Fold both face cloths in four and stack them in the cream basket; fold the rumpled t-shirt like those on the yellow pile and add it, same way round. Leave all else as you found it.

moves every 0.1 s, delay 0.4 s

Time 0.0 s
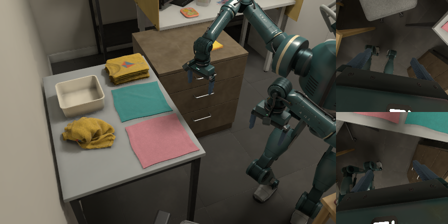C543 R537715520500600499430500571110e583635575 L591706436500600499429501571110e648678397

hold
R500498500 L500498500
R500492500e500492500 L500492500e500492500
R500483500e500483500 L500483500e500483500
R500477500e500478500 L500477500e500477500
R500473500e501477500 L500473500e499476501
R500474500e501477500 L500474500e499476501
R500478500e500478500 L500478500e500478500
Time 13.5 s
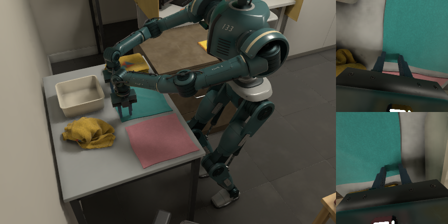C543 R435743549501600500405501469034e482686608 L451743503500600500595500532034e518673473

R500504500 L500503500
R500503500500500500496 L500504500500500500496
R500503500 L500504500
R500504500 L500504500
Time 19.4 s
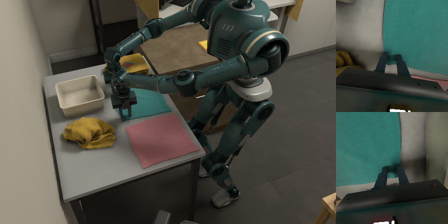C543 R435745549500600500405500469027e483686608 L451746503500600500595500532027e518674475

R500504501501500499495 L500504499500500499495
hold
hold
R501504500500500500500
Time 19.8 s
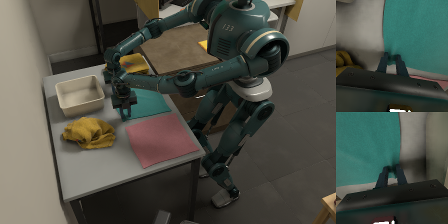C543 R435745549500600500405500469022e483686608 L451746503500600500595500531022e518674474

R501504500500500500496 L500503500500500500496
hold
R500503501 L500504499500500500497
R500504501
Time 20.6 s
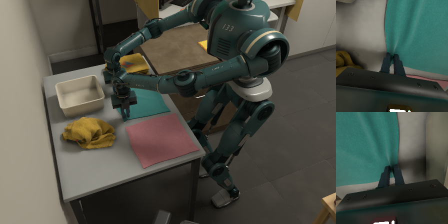C543 R435745549500600500405500469013e483686608 L451746503500600500595500531011e518674475

R501504501501500500497 L501504500500500499497
hold
L501504500
hold
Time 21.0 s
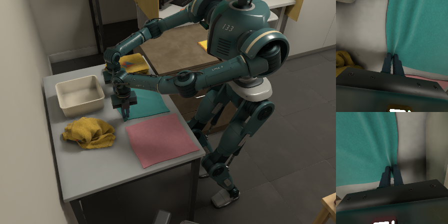C543 R435745549500600500405500469010e483686608 L451746503499600500595501531007e518674474

hold
L501504500500500499490
hold
hold
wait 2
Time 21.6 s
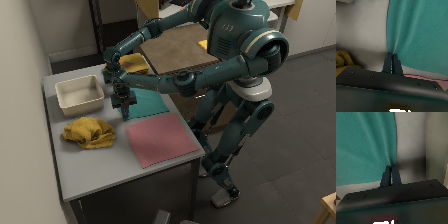C543 R435745549500600500405500469005e483686608 L451746503499600500595500531004e518674475

L501503500
hold
L501504500
hold
hold
hold
R501505501
hold
R501504501
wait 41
R502499501500500500500 L502500500500500501500
R504495502499500501500 L503495501499500502500
R505489502499500503500 L505488501498500503500
R506484502498500504500 L507482502498500503500
R508483502498500504500 L508482502498499504500
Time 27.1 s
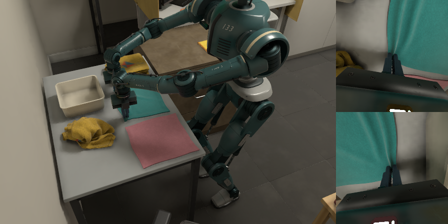C543 R435745549500600500405500468005e483686608 L451746503500600500595500531004e518674475

R509484503498500504500 L508483503498499505500
R510484504498500505500 L510484503498500505500
R511484504497500507500 L512483504498500506500
R512484504497500507500 L513483504497500507500
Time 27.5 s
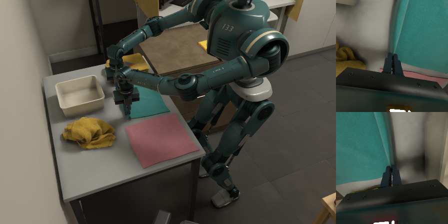C543 R438739550494600498405494469005e484685614 L454739504494600497595507531004e519672466

R513485505497500507500 L514484505497500507500
R515486505497500507500 L515487505497500507500
R516488506497500507500 L515489505496500508500
R516492505496500507500 L516493505496500508500
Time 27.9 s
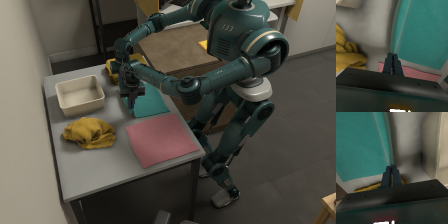C543 R443732552485599494406484469005e487684621 L459732506485599494594517531004e521670458

R516497506496500508500 L516496506497500508500
R517500506497500508500 L517500506497500508500
R518503506497500508500 L519503506496500508500e501500496
R519505507496500509500 L519505506496500509500
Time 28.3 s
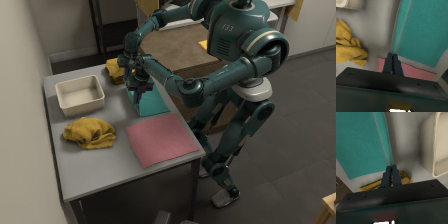C543 R449727554474596489409472470005e491682630 L465727508473596489591529530004e522668453

R520506507496500509500 L519505507496500509500
R519506506496500509500 L518506507496500509500
R517507506496500508500 L517508506496500508500
R516508506497500507500 L516509505496500507500
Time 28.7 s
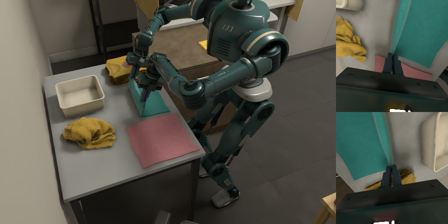C543 R456727556463592485413461472005e495681636 L472727510463592485587540529004e523668451

R515509505498500506500 L514510505497500506500
R513512504498500505500 L513512505498500505500
R512515504498500505500 L513514504498500505500
R512517505498500505500 L512516504498500505500
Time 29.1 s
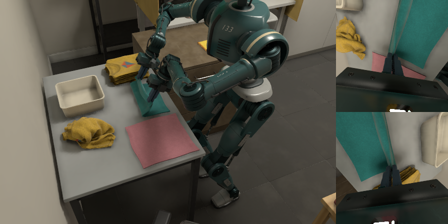C543 R464730559452585481419448474005e502680643 L479730513451585480581552526004e523671452

R512516504498500505500 L511517504498500505500
R509514503498500504500 L508515503498500504500
R506510502 L505510502499500503500
R502505501499500501500 L502505501
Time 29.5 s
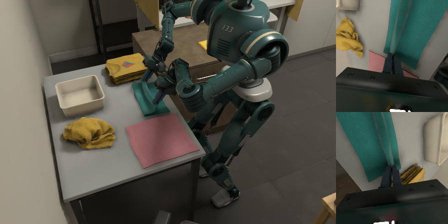C543 R470736561444580478424440476005e507681647 L486736515444580477576560524004e524676455

L501502500
hold
hold
R501500501 L501499501
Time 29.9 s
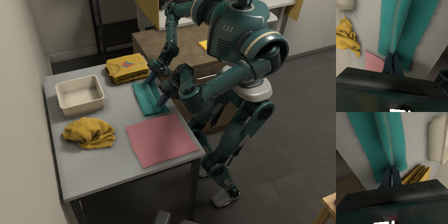C543 R473741562441577476426437477005e510682648 L488741516441577476573564523004e524679457

R503500501 L503499501499500500515
R504499501 L503498501499500500503
R503499501500500500506 L503498501500500500504
R502499501 L502498501
R501499501500500500514 L501498501500500500508
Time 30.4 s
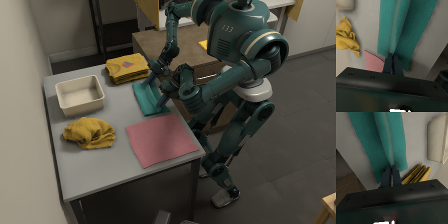C543 R473741562441577476426436478005e510682649 L489741516441577476574564523004e524680457

R501498501 L501498501
R501498501500500500507 L501498500500500500507
R501497500 L501498500
R501497500500500500504 L501498501500500500504
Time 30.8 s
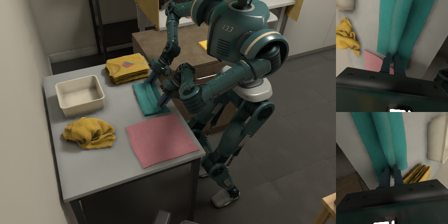C543 R474740562441577476426436478015e511681649 L490740516441577476574564523015e524680457

R503496501501500498500 L503497502501500498500e498496500
R505496502502500496500 L505495502502500496500
R510494504504500492500 L510494504503500492500
R514492506505500490500 L515493506504500490500
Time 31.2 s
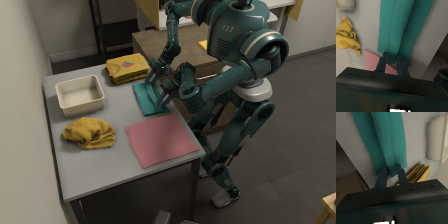C543 R475739563441577476426436478030e511681649 L490739517441577476574564523030e524679457

R514491506505500489500 L515491506505500489500
R511491505504502489504 L511490504505500488500
R505490501502506489500 L506487499504499489500
R501489498501511489505 L502484495504499491503
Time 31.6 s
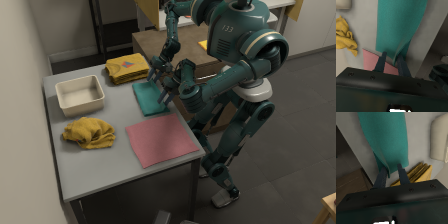C543 R478737564448583479421444475030e510679650 L494737518448582479579556525030e524678457

R498488496500513489500 L500482490504499491500
R497487494500514489505 L500481485504499491504
R497489494500514489500 L500482482504499491500
R497491494500513490500 L500486481504499491500
